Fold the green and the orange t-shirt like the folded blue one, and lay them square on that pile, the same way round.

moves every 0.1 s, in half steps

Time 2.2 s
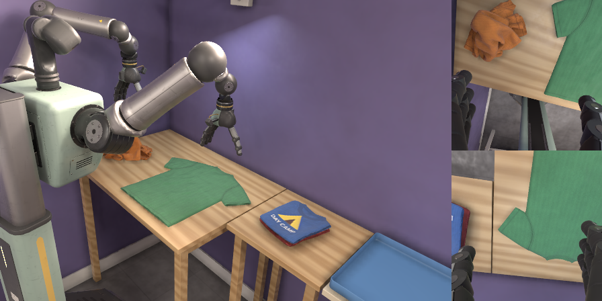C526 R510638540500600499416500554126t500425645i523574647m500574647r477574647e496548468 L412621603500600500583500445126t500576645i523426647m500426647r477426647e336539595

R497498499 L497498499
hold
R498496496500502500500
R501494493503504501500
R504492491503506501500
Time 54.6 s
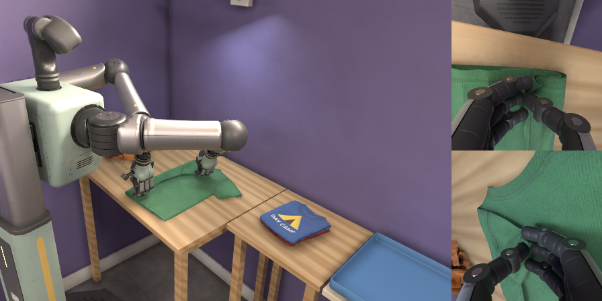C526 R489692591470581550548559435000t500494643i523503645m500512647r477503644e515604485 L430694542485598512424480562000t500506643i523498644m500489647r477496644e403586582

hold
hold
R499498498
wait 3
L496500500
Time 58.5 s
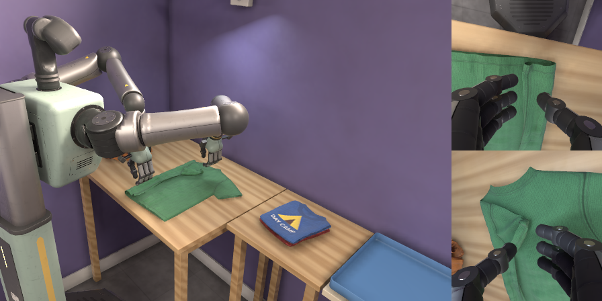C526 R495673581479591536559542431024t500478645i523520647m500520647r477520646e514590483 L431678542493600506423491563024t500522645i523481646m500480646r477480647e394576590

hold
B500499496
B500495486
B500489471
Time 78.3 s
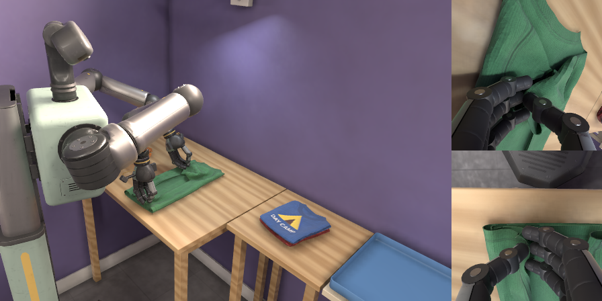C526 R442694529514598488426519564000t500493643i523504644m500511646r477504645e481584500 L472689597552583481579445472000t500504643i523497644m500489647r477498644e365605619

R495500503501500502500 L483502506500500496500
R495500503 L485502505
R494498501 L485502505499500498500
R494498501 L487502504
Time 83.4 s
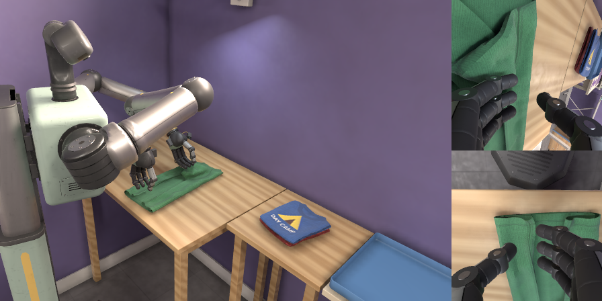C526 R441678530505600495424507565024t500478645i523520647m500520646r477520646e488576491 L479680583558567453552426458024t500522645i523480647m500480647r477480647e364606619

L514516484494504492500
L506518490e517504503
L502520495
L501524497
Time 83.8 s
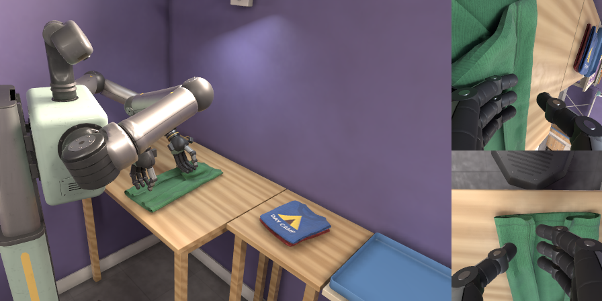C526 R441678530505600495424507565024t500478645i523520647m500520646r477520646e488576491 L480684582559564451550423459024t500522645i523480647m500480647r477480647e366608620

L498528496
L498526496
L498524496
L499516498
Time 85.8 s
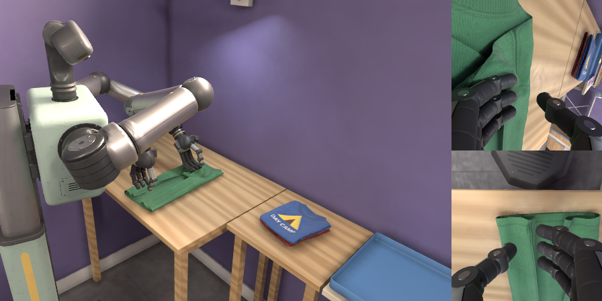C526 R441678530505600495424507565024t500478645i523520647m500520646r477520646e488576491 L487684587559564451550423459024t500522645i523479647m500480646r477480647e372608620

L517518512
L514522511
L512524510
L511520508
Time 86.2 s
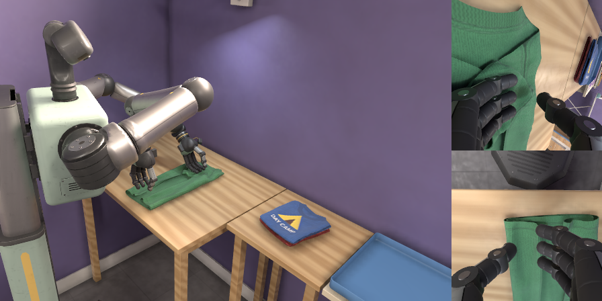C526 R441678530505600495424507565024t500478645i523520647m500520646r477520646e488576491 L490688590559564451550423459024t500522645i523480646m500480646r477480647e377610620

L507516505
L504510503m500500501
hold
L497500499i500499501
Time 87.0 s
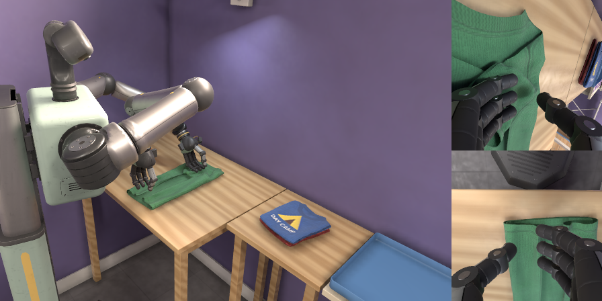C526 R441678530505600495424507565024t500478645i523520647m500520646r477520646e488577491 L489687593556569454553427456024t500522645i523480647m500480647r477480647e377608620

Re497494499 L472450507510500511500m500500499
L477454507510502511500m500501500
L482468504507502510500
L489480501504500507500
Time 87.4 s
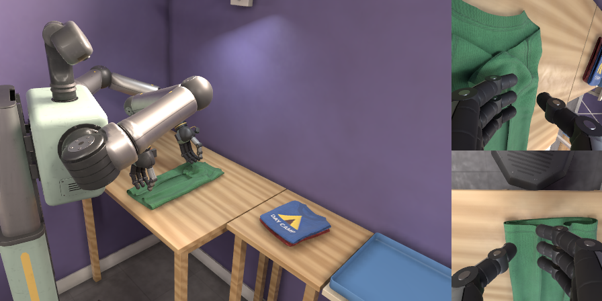C526 R441678529505600495424507565024t500478645i523520647m500520646r477520646e488576491 L484678595551576459558435452024t500522645i523480647m500480647r477480647e374601620

hold
hold
hold
R501498493500496500500 L496496491501498502500
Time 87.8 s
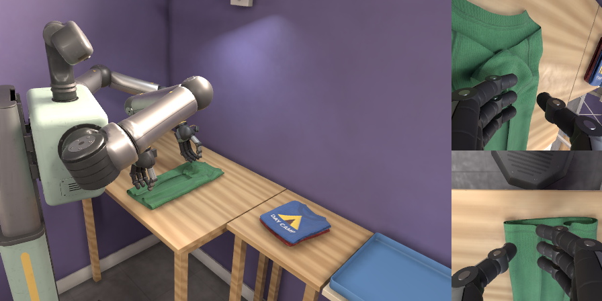C526 R441678530505600495424507565024t500478645i523520647m500520646r477520646e488576491 L483677595550577459559436451024t500522645i523480647m500480647r477480647e374600620

R505500488500490500500 L490494485501494506500
R512500479502482499500 L482490473501488511500
R519498470501474497500 L475488463501482515500
R524498463501466497500 L470486453501478520500
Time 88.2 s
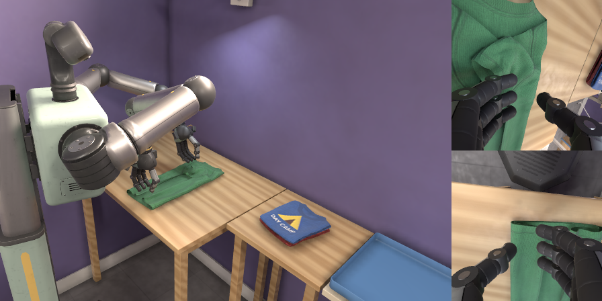C526 R444678526507600496417508555024t500478645i523520647m500520646r477520646e490574488 L480676590547580463568441457024t500522645i523480647m500480647r477480647e372599620

R528500457501460497500 L464486446500474522500
R531500451503454496500 L462484443499472525500
R533500450503450496500 L461486439500470527500
R535500449503448496500 L461486439502470526500
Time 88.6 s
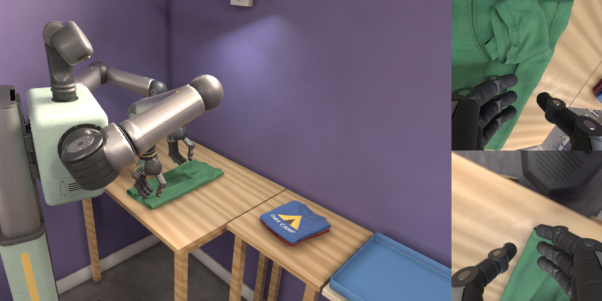C526 R451679517510600501403509524024t500478645i523520647m500520646r477520646e496572480 L471674578538588472585455473024t500522645i523480647m500480647r477480647e374596620

R534500447501446497500 L461488441501470524500
R534500447501446497500e529488443 L464492442499474521500e536476496
R533500450503450496500e529488438 L469492446500476518500
R531500451503452496500 L469496446501476515500
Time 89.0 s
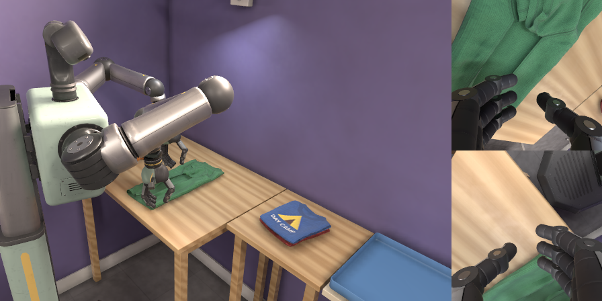C526 R459679506510599507402511484024t500478645i523520647m500520646r477520646e503569467 L464672567529594480595469492024t500522645i523480647m500480647r477480647e381592619

R528500457501458497500 L475502450503478510500
R519500470501470497500 L482504460502484508500
R511500481501482497500 L487502469501488506500
R501500488500486500500e534564474 L487502473501488506500
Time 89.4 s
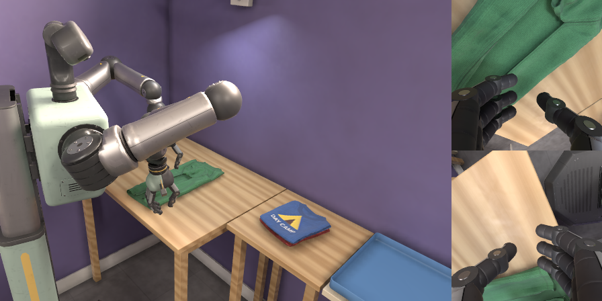C526 R463679499510599510409513461024t500478645i523520647m500520646r477520646e507570458 L459673558525596484597475504024t500522645i523480647m500480647r477480647e388590617

R502500490500486500500e555642466 L488504472502488504500
R513502485500488500500e545636460 L487508462503484505500
R517504485501492497500e518568473 L482510446504480507500
R507502492501494497500 L478512437504476507500
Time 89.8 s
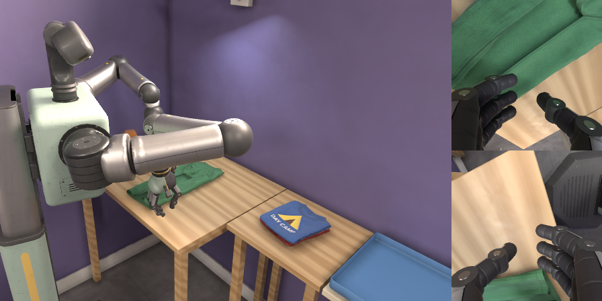C526 R466680497509599511412513454024t500478645i523520647m500520646r477520646e516592451 L456675550522597489597479516024t500522645i523480647m500480647r477480647e398588615

R496502497 L478514437504474507500
R496504500 L479516441504474507500
R496506500 L482516442504474507500e589480446
R496506500 L485516447505476506500e585468437
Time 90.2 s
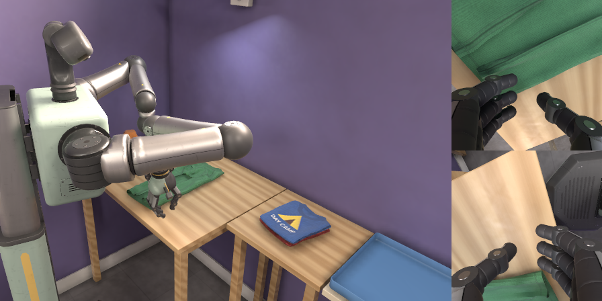C526 R465681497510599511413514452024t500478645i523520647m500520646r477520646e516593451 L452679538519598496593484534024t500522645i523480647m500480647r477480647e417585605

R493506499e498494505 L484514450504480504500e573470436
R494504501e496486506 L486512458504482503500e558486446
R495502503e495484507 L487510466502484504500
R495504503e499486503 L491508473502488504500
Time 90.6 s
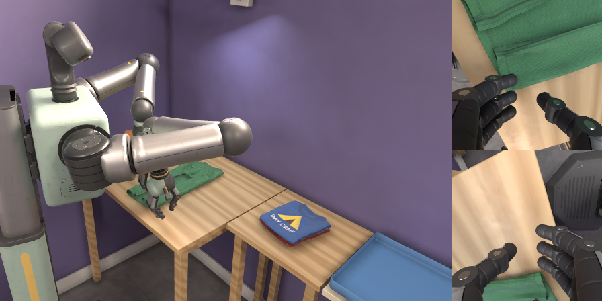C526 R465682497510599511413514452024t500478645i523520647m500520646r477520646e515591453 L449682528516599501588485546024t500522645i523480647m500480647r477480647e431581593

Re498486501 L494506483501492502500
L497502490
R497500499
hold
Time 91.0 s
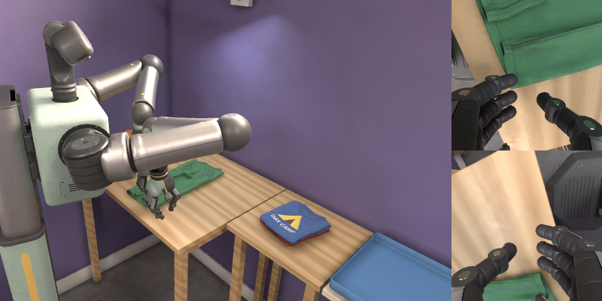C526 R464683498510599511413514452024t500478645i523520647m500520646r477520646e514589454 L449683526515599502586486549024t500522645i523480647m500480647r477480647e435581590

hold
L497500499
hold
B500500501
B499501510
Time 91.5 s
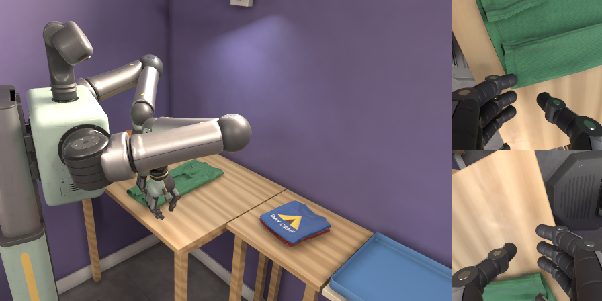C526 R464683498509599511413514452024t500478645i523520647m500520646r477520646e514589454 L449683526515599502586486549024t500522645i523480647m500480647r477480647e435581590

B498502526
B497503543
B496505556
B496506564
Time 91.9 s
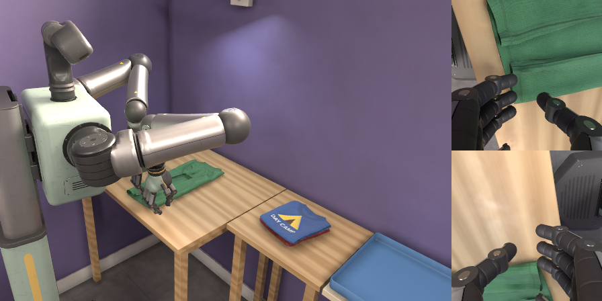C526 R459683507508599512419514442024t500478645i523520647m500520646r477520646e514589470 L441683533514599504580486559024t500522645i523480647m500480647r477480647e419581595

B496505565
B496505563
B496504555
B497503543
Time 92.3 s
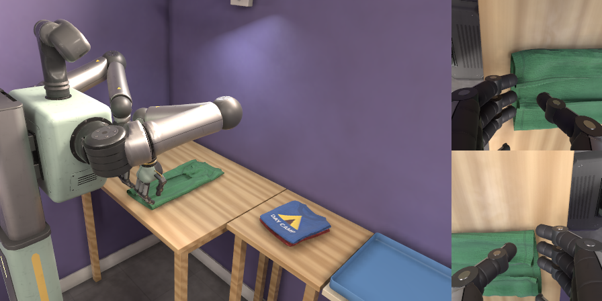C526 R449683521506599513431514429024t500478645i523520647m500520646r477520646e510589494 L426683543514599506568486572024t500522645i523480647m500480647r477480647e393581600

B498502526
hold
hold
R501504497e498498501 L501504497m500499500 B500500500
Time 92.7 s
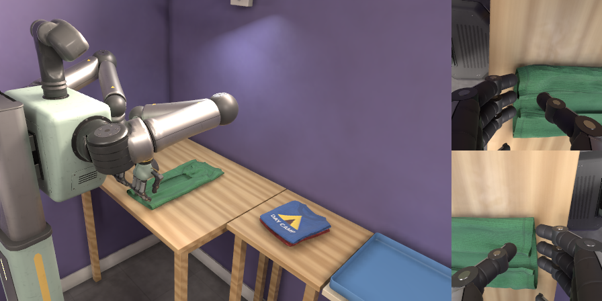C526 R446683524505599513435514425024t500478645i523520647m500520646r477520646e508589500 L422683545513599507564486575024t500522645i523480647m500480647r477480647e386581600

R498510501500498500500t500499500i500501500m500501500r500501500e496496504 L501510497t500501500r500499500
R497516504499496498500e493496508 L498518496501500502500
R498524505499496498500e489498510 L498524496i500499500
R498528505499496498500e487494513 L501526497503498501500r500499500
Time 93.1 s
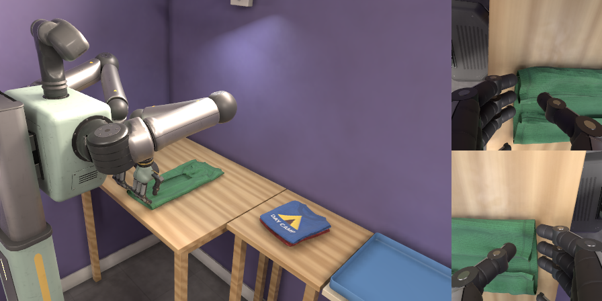C526 R446687525506599513437514424026t500478645i523521647m500521647r477521647e506588502 L422687545512599507564486576025t500522645i523480647m500479647r477479647e389584600

R499528503499496498500t500499500i500501500m500501500r500501500e486492516 L500526496504498503500t500501500m500499500
R499524503e488500513 L500524496
R498520501499498498500e496512509 L501522497
R497516499 L499518498
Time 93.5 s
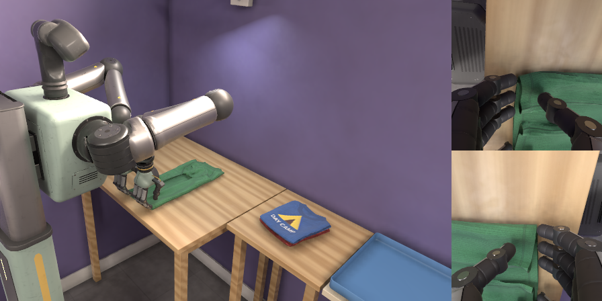C526 R446692525507599512439514422027t500477645i523522647m500522647r477521647e504588505 L422692544511599509564486576027t500523645i523479647m500479647r477479647e392589599

R497512499 L499512498
R499512498 L499510498
R499510498 L499510498
R499508498 L499510498
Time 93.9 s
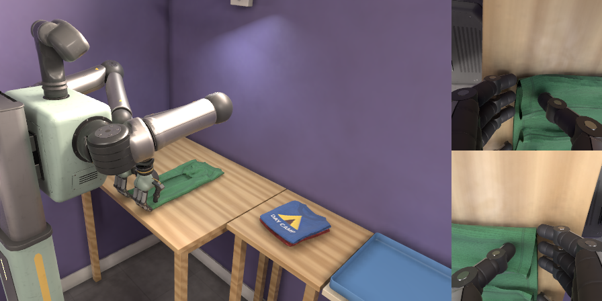C526 R446695526507599512439514422027t500477645i523522647m500522647r477521647e504591506 L422695544511599509564486576027t500523645i523479647m500478647r477479647e393591599

R499508498 L499508498
R497506499 L497504499
L500506500
Lm500499500
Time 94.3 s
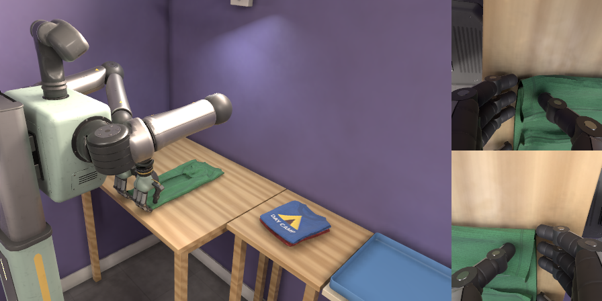C526 R446696525507599512439514422027t500477645i523521646m500521646r477521646e503592506 L422696544511599509564486576026t500523645i523480646m500480646r477479647e393592599

Li500498501
R501504502m500501501
Ri500502502 Li500497501
Rt500502500i500501502m500500501r500499501 Lt500498500i500499501m500500501r500501500
Rt500504499i500501501r500499500 Lt500497499
Rt500509497i500498499m500497499r500496499 L501504502t500492497i500502500m500503499r500504499
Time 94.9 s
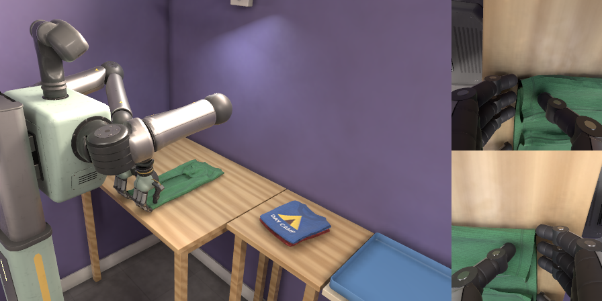C526 R446696525507599511439513422025t500478645i523520646m500521647r477521647e504592506 L422696544510599509564487576025t500522645i523480646m500480646r477479647e393592599

R503506505t500513495i500495498m500494498r500493498 L502504504t500487495i500505499m500506498r500506498
R505506506t500512496i500494499m500493498 L504506507t500488496i500506499r500506498
R504504504t500509497r500495499 L504504504m500505499r500505499
R502502504i500497500r500497499 L504502503t500495499i500503500r500504500
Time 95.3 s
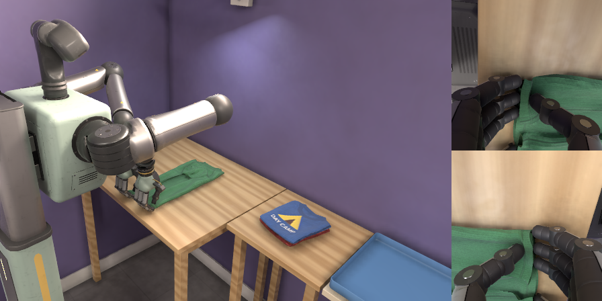C526 R446697526507599512439513422009t500489641i523515644m500516645r477515645e504592506 L423696545511599509564487576009t500511641i523485644m500485645r477485645e393592599

R502502504t500505499i500497500m500496500r500497499 L504502503t500496499i500502500m500503500
R502502504 L502502504t500496499i500502500m500504500r500503499
R504502504i500498500r500497500 L503502505i500502500r500503499
R504504504t500504499i500498500m500495500 Lm500504500
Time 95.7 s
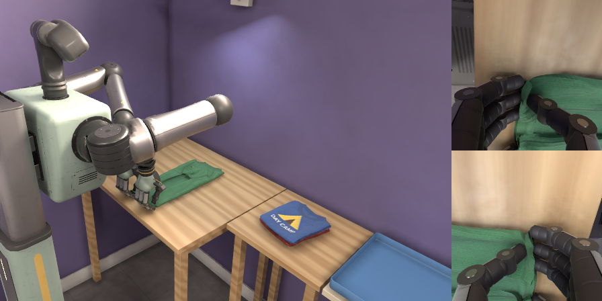C526 R447697527507599512439513422006t500492641i523513644m500515645r477512644e504592505 L423697546511599509564486576004t500508641i523488644m500487645r477488644e392592600

R504504504i500498500r500497500 L504502503t500497500i500502500r500502500
Rt500503499i500498500m500495500 L504504503i500502500m500503500r500502500
Rt500503499i500498500 Lt500497500i500502500m500503500r500502500
R502504504i500498500r500498500 Lt500497499i500502500m500504500r500503500
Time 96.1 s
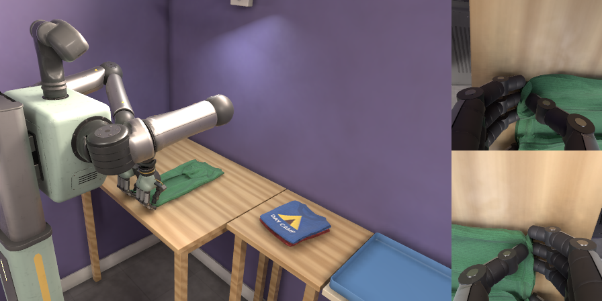C526 R447697527507599512439513422002t500493641i523511644m500513645r477510644e505592505 L424697546511599509564486576002t500507641i523489644m500488645r477490645e392592600

Rt500504499m500496499 L501504502t500497499i500502500
Ri500498500 Lt500496499i500503500
Rm500495499r500498500 Lm500505500
Rt500504499 Lr500502500
Ri500498500 Lm500506499
Lt500495499i500502500
Rt500505498m500494499r500498499 Lt500495498i500503499r500502499
hold
Lt500495498i500503499m500507499r500502499
